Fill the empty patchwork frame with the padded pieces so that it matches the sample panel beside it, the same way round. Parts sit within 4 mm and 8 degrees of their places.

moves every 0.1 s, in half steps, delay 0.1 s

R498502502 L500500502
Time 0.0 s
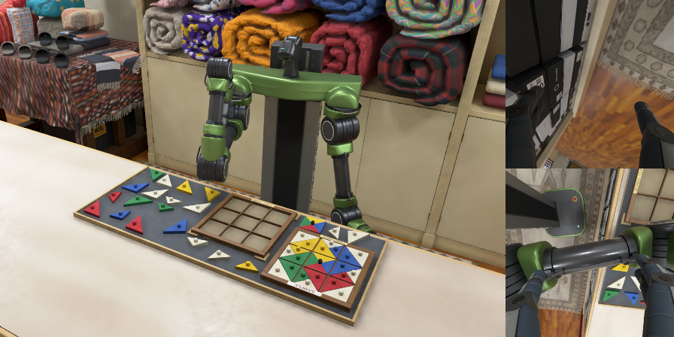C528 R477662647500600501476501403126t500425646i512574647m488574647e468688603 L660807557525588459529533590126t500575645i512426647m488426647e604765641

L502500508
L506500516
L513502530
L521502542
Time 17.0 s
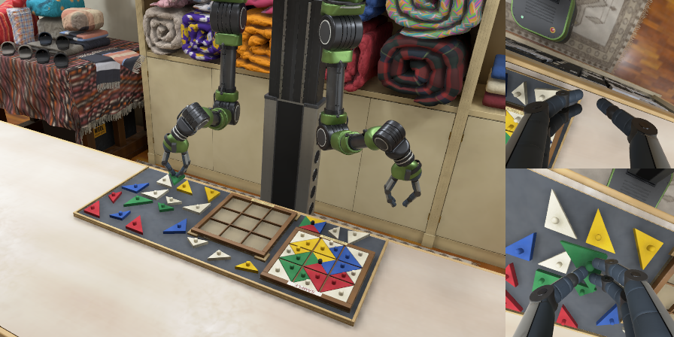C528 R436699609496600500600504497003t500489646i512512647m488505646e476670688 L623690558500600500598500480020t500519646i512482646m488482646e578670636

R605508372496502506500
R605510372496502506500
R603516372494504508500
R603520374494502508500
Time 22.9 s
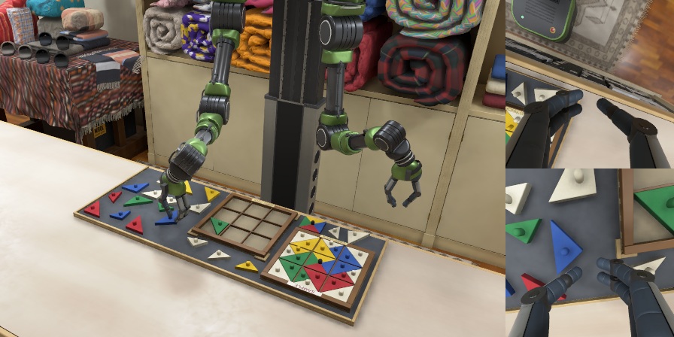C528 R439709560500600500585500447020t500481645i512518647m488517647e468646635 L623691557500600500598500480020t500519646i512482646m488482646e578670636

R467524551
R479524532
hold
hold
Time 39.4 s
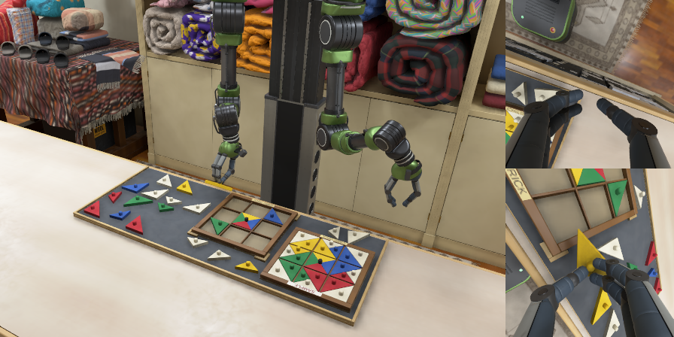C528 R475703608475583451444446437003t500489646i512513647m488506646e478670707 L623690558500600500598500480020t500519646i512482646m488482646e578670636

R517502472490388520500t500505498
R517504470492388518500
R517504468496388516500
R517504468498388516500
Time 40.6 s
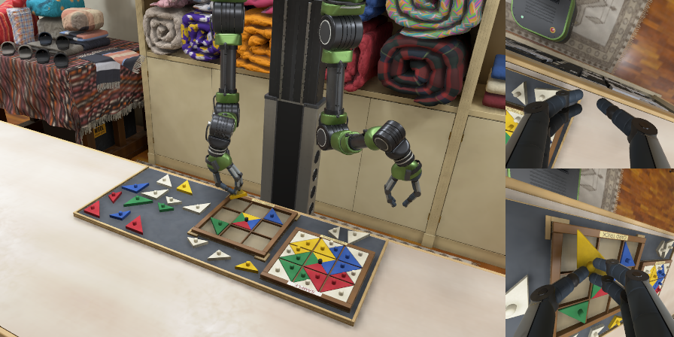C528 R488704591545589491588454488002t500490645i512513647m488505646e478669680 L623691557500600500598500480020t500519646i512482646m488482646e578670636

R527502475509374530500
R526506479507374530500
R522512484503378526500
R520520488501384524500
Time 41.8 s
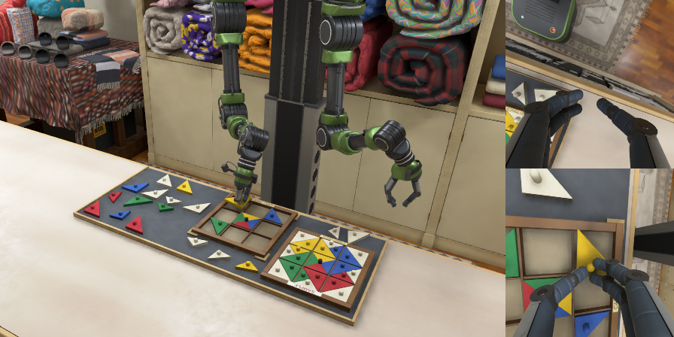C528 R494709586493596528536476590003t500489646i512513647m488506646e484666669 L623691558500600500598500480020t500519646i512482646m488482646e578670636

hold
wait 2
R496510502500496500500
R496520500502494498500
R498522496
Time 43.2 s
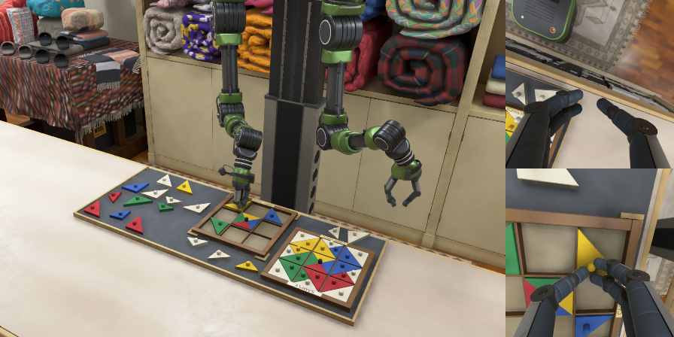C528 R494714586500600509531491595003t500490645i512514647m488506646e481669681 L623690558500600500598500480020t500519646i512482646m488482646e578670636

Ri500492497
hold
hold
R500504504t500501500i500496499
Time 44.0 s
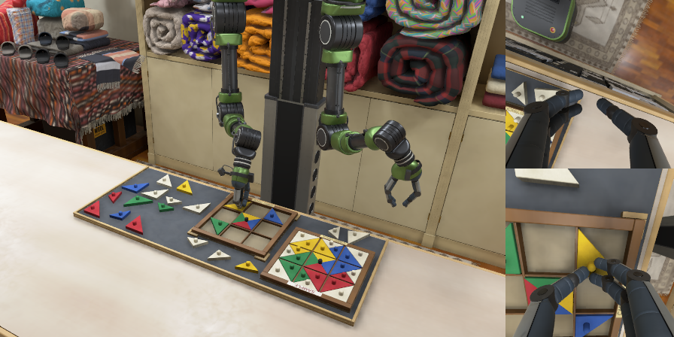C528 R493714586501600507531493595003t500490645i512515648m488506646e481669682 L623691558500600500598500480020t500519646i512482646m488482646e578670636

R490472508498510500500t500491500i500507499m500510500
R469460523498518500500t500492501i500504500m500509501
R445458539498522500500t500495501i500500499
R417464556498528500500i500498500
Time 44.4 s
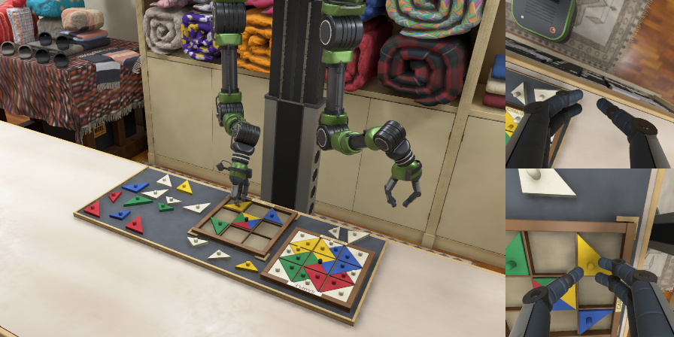C528 R491710587501600506538494592019t500482645i512521647m488515646e480669683 L623691557500600500598500480020t500519646i512482646m488482646e578670636

R396472570496530502500
R378484579496534502500m500501500
R368494587496534502500i500499500
R366502587498534502500
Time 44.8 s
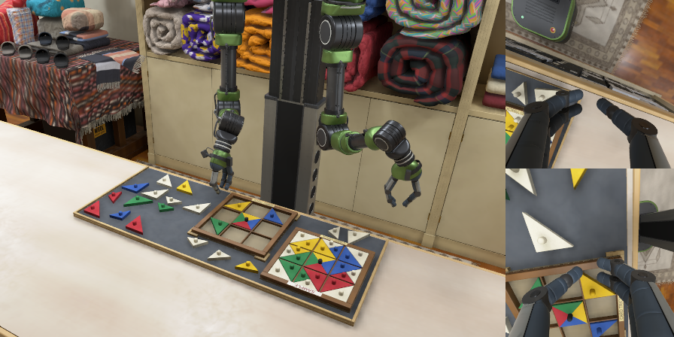C528 R473705599502600503554496584020t500481646i512519647m488517646e478670693 L623691558500600500598500480020t500519646i512482646m488482646e578670636

R368510587498534502500
R376518581498532504500
R388528573498530504500
R411536560498524504500
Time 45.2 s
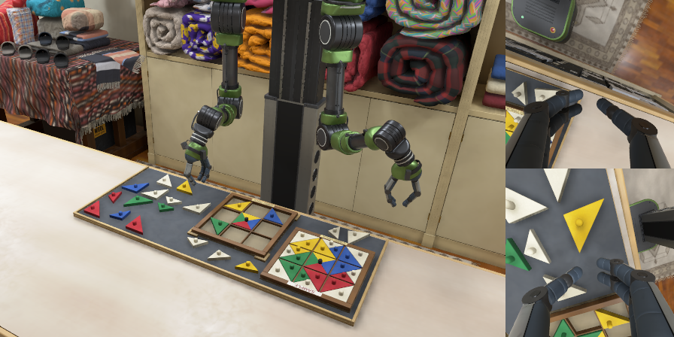C528 R451706613502600501569498572020t500481646i512518647m488518646e479670706 L623690558500600500598500480020t500519646i512482646m488482646e578670636

R435540545498518504500
R463532527498512504500
R482518512
hold
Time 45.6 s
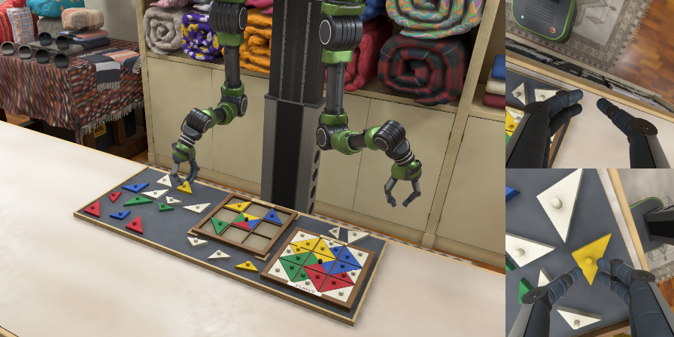C528 R441712620500600500576500564020t500481646i512518647m488518646e483669711 L623690558500600500598500480020t500519646i512482646m488482646e578670636

hold
hold
R500516502t500506500i500495500m500495500
R500528502
R500528502t500506500i500494500
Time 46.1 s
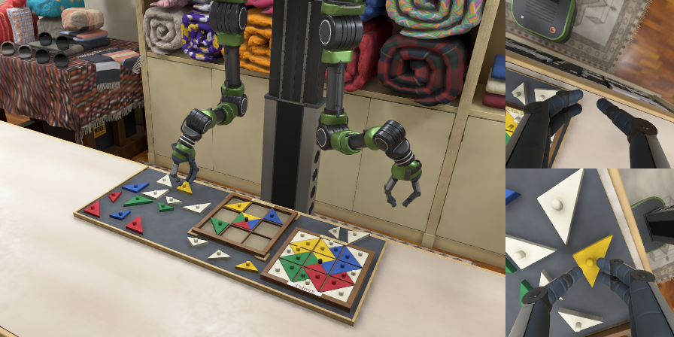C528 R440712620500600500577500564018t500482646i512517647m488517646e483669711 L623690558500600500598500480020t500519646i512482646m488482646e578670636

Rt500506500i500494500m500495500
R500508502t500506500i500494500m500495500
R500504502t500501499i500499499m500495500
Rt500500499m500495500
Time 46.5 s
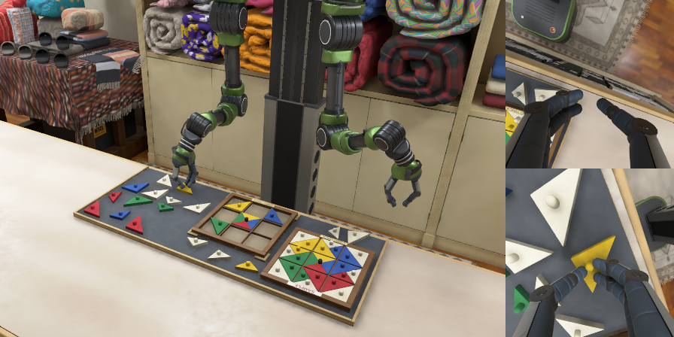C528 R440716620500600500577500564006t500488646i512512648m488511647e483669711 L623690558500600500598500480020t500519646i512482646m488482646e578670636

Ri500500499m500495500
Rt500503499i500497499m500499499
R502500502t500506498i500494499m500499499
R506482500502500498500
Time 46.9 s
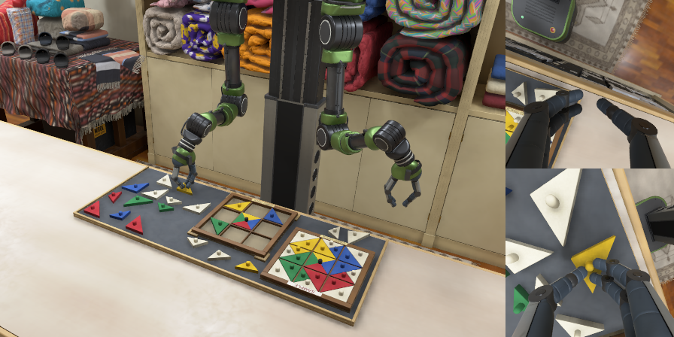C528 R440716620500600500577500564004t500488645i512513647m488506646e483669712 L623691558500600500598500480020t500519646i512482646m488482646e578670636

R512460494504500498500m500499499
R530444481506500496500i500494498
R549442469506502494500
R575450454506502492500i500493497
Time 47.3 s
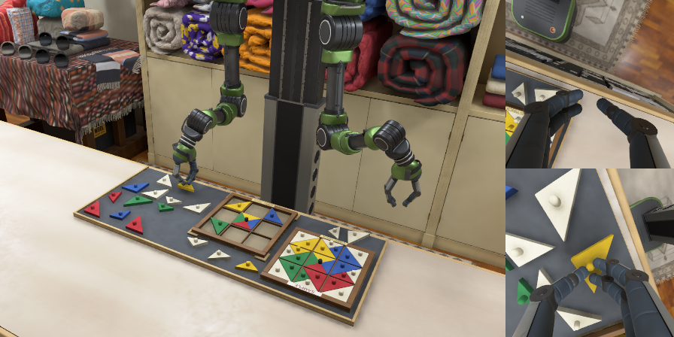C528 R442710618501600502577498564002t500490645i512513648m488505645e482669709 L623690558500600500598500480020t500519646i512482646m488482646e578670636

R595458442506502492500
R612468431506502490500
R624478423506504488500
R632488417506504486500
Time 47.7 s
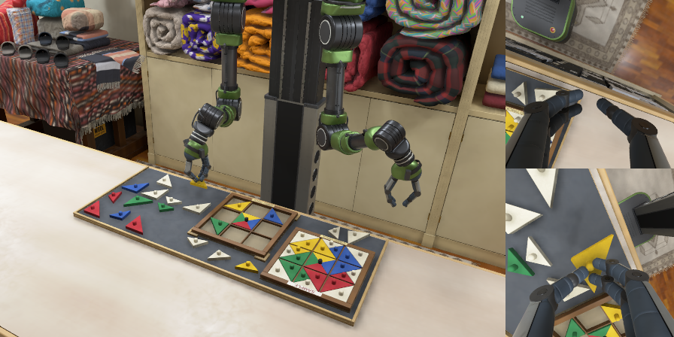C528 R457703609505600505577493563002t500490645i512513647m488505645e478670699 L623690558500600500598500480020t500519646i512482646m488482646e578670636

R636496415506504484500
R634506417506504484500
R628514421506504484500
R616522429504504484500
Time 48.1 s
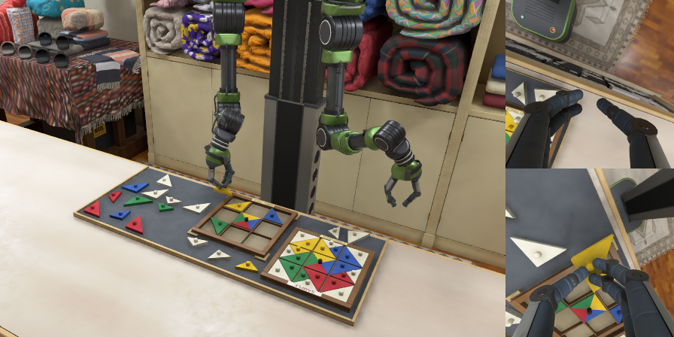C528 R480701595513599509578484561002t500490645i512513647m488505645e479669683 L623691558500600500598500480020t500519646i512482646m488482646e578670636

R603526438504504484500
R581534450502504486500
R561536463502504488500
R536528479
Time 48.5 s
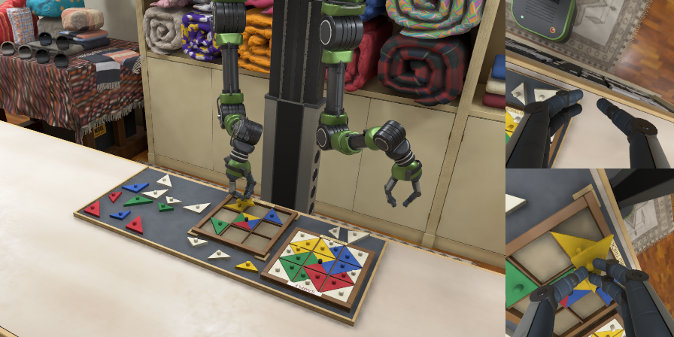C528 R498705583521597511578476558002t500490645i512513647m488505645e483666670 L623691558500600500598500480020t500519646i512482646m488482646e578670636

R516514492
R504506500500500498500
hold
hold
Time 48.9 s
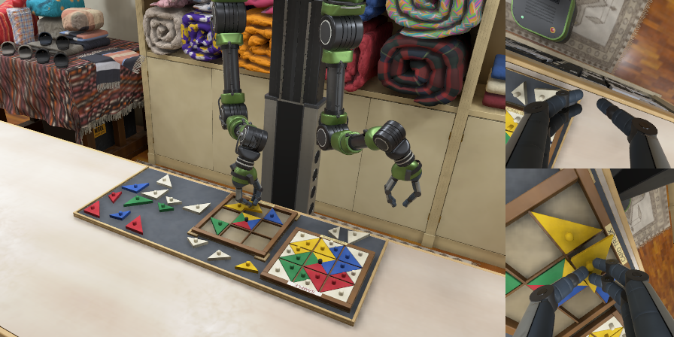C528 R503709580525596512578473557002t500490645i512513647m488505645e484665667 L623691558500600500598500480020t500519646i512482646m488482646e578670636

hold
R496510502498498500500
R494518502496496500500
R488520502
R486516500496498500500
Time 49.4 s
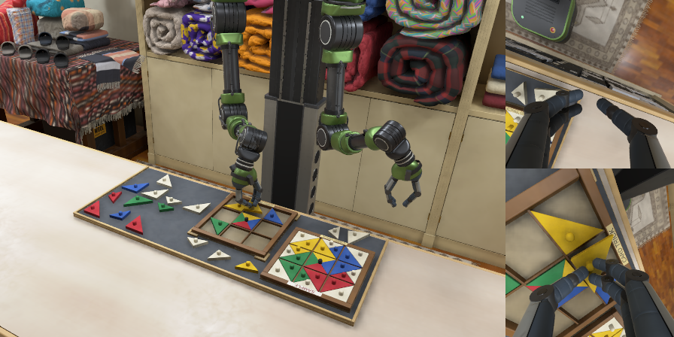C528 R503710580525596511577473558002t500490645i512513647m488505645e484665667 L623691558500600500598500480020t500519646i512482646m488482646e578670636

R490512500494500510500
R500514502492500522500
R510516506491500532500t500502500m500501501
R514518508489500536500
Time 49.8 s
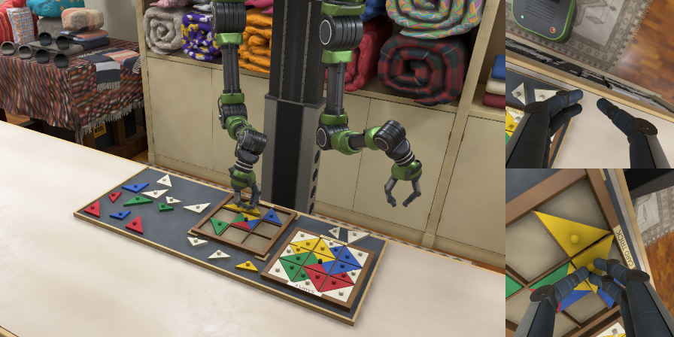C528 R501712580520598509578479559002t500491645i512514647m488505645e484666669 L623690558500600500598500480020t500519646i512482646m488482646e578670636

R510512508491500526500i500492497
Rt500502499i500493497m500501500
Ri500493498
R500504502
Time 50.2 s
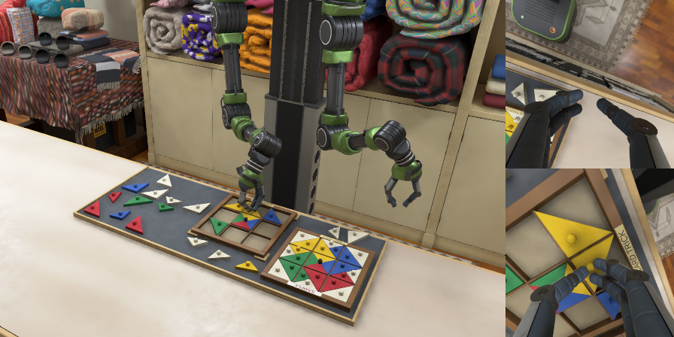C528 R503714580504600504580495560003t500490646i512513647m488506646e487666670 L623691558500600500598500480020t500519646i512482646m488482646e578670636

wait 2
Rt500501500i500497499
R500506502t500501500i500501500
Rt500498500i500502500m500502500
R498502502500502500500t500497500i500503500m500503500
R496488504500506500500t500495500i500503500m500505500
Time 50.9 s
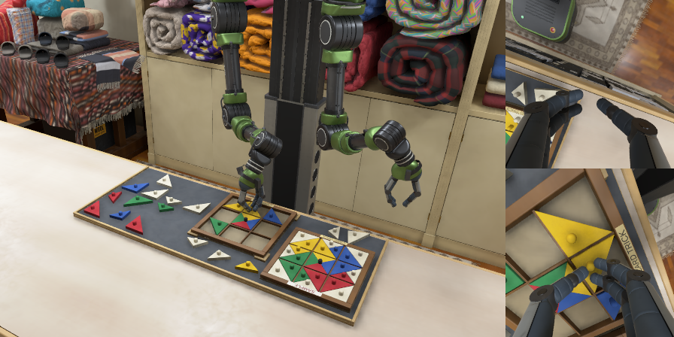C528 R503714580503600503580495560005t500489645i512515647m488507646e487666670 L623691558500600500598500480020t500519646i512482646m488482646e578670636

R488472506500512500500t500492501i500506500m500508501
R464458513500522500500t500493501i500503500m500508501
R436454519500528500500t500496500i500501499
R405460530498536502500
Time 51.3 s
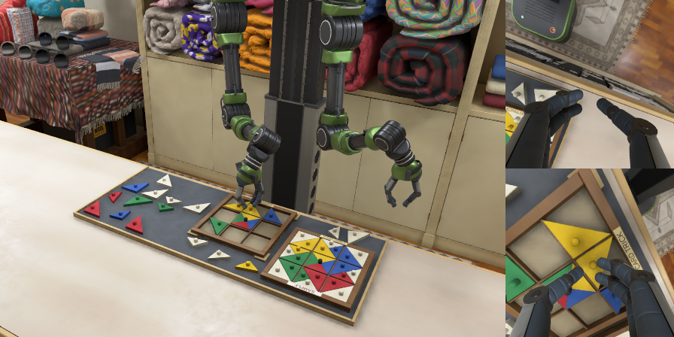C528 R500709581503600503585496553018t500482646i512519647m488515646e487666670 L623691557500600500598500480020t500519646i512482646m488482646e578670636

R379466537498542502500m500502500
R359476543500546502500
R347480545500550502500
R343490548500552502500
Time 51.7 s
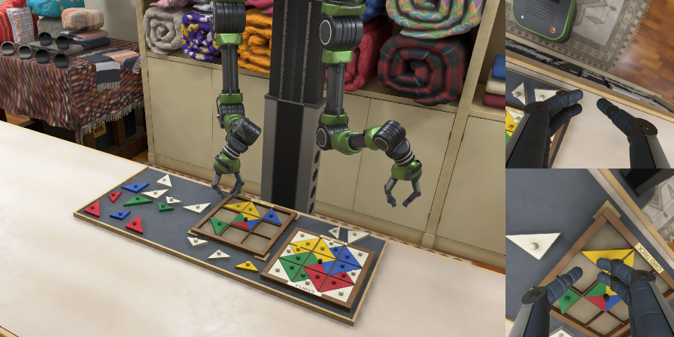C528 R479704587503600502595496531020t500481645i512518646m488518647e482667674 L623690558500600500598500480020t500519646i512482646m488482646e578670636

R341496550500554502500
R339504550500554504500
R339508550500552504500
R339514548500550504500
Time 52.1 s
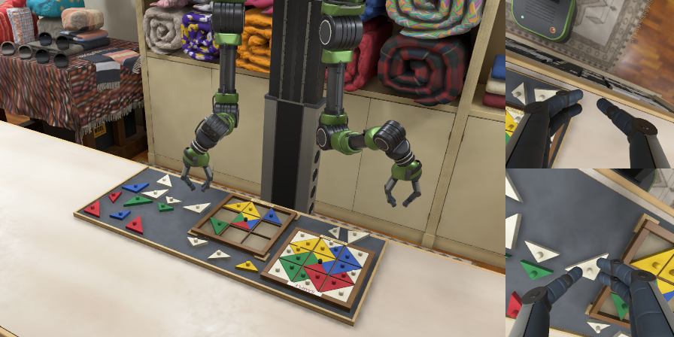C528 R452703595503600500600497500020t500481645i512518646m488518647e477668678 L623691558500600500598500480020t500519646i512482646m488482646e578670636

R343520548500548504500
R353526543500544504500
R369532539500538504500
R397538530500532504500
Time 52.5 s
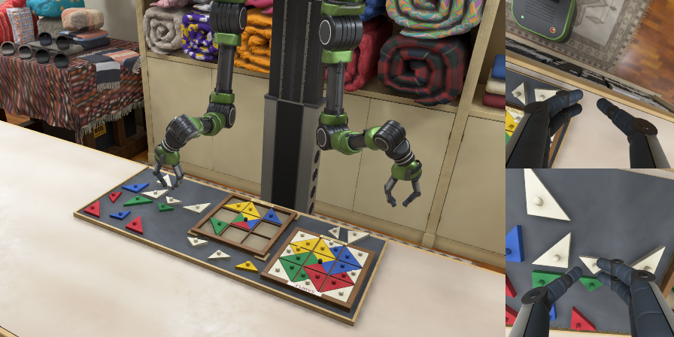C528 R426706602502600500596498472020t500481645i512518646m488518647e471668677 L623690558500600500598500480020t500519646i512482646m488482646e578670636

R425542524500524504500
R456532515500514504500
hold
R494504504500502502500
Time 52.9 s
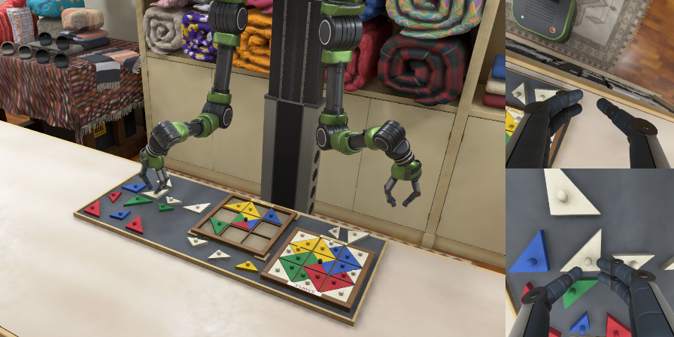C528 R414712606501600500592499460020t500481645i512518646m488518647e468667676 L623690558500600500598500480020t500519646i512482646m488482646e578670636

hold
hold
hold
R502518500t500505500i500496500m500495500
R504532500
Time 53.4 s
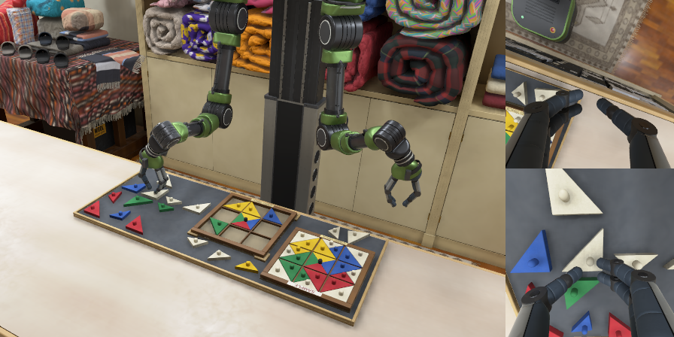C528 R414712606500600500591500459020t500481645i512518646m488518647e468667676 L623690558500600500598500480020t500519646i512482646m488482646e578670636

R504530500t500505500i500495500m500495500
R502518502t500505500i500495500m500495500
R500506502t500505500i500495500m500495500
Rt500505500i500495500m500495500
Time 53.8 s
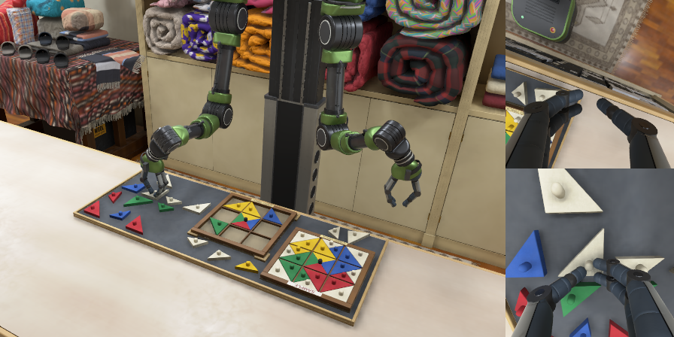C528 R414716606500600500591500459008t500487645i512513647m488512647e468667676 L623690558500600500598500480020t500519646i512482646m488482646e578670636

Rt500499500i500501500m500495500
Ri500501500m500495500
Rt500504498i500496499m500499499
R500500502498502498500t500507498i500494499m500498499
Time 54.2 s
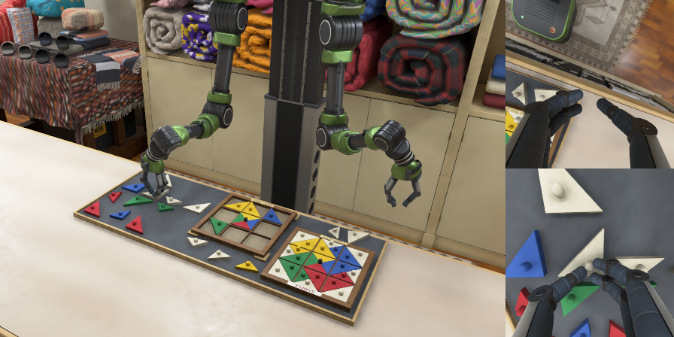C528 R414716606500600500591500459005t500487645i512513647m488506647e468667676 L623691558500600500598500480020t500519646i512482646m488482646e578670636

R500482504490508492500m500499499
R502462504480520486500i500495498
R508446504468542481500i500494497
R518442504457562475500
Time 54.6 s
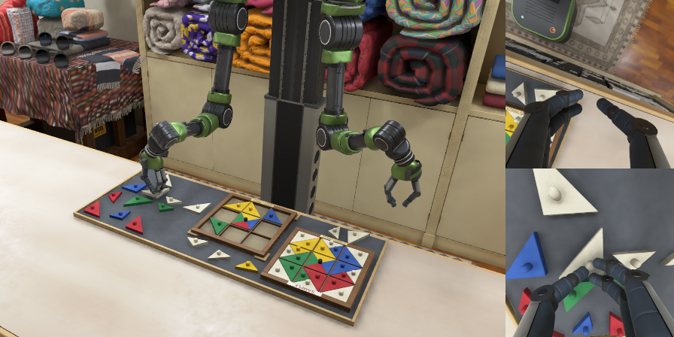C528 R414712606504600493588493453002t500490645i512513647m488505646e468668677 L623691558500600500598500480020t500519646i512482646m488482646e578670636

R532448503449582473500
R546458501443596473500
R560470501443604475500
R572480498445606477500
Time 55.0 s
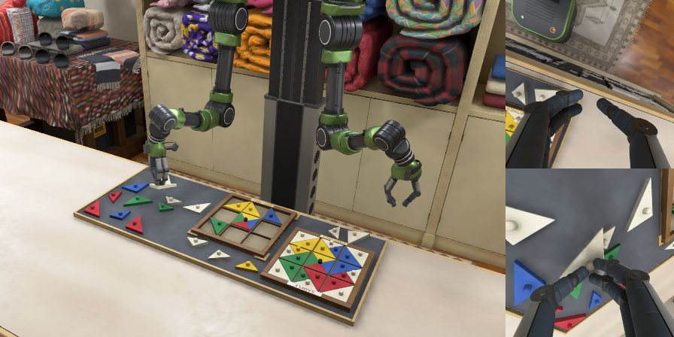C528 R420703605507592460555463425002t500490645i512513647m488505646e469669683 L623690558500600500598500480020t500519646i512482646m488482646e578670636

R584486498453602477500
R592490498461598477500
R598492496471594475500
R602494496479590474500
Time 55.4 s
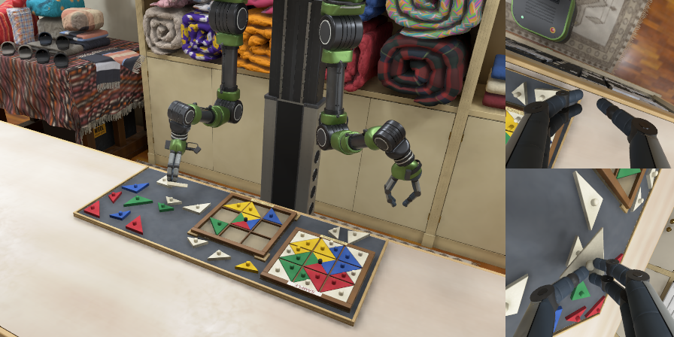C528 R434700603486578439500438421002t500490645i512513647m488505646e478670696 L623690558500600500598500480020t500519646i512482646m488482646e578670636

R606498496485588472500
R608500494491586470500
R610504494497586466500
R608504492505588464500
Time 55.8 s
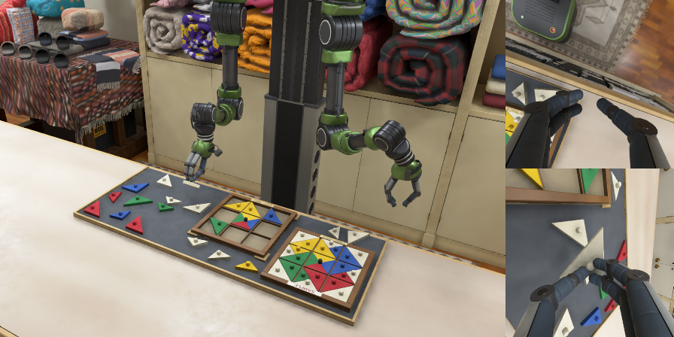C528 R452699602467577445453436439002t500490645i512513647m488505646e479670703 L623690558500600500598500480020t500519646i512482646m488482646e578670636

R606510490513592460500
R602514488521596456500
R598518488529604449500
R594518488533608445500
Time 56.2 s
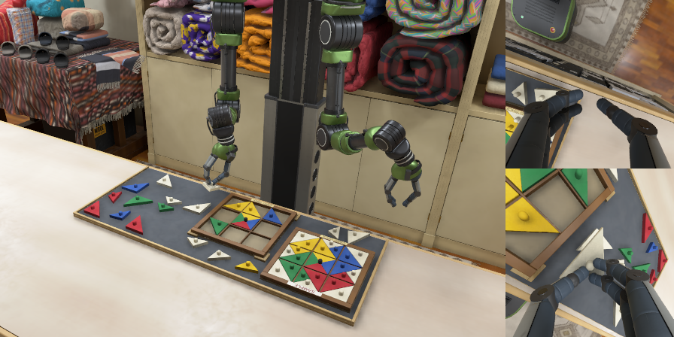C528 R470701601463589472415455472002t500490645i512513647m488505646e478670696 L623690558500600500598500480020t500519646i512482646m488482646e578670636

R586520490533606441500t500503499i500493498
R578520490529600441500
R560522495523586445500
R546522497515568454500
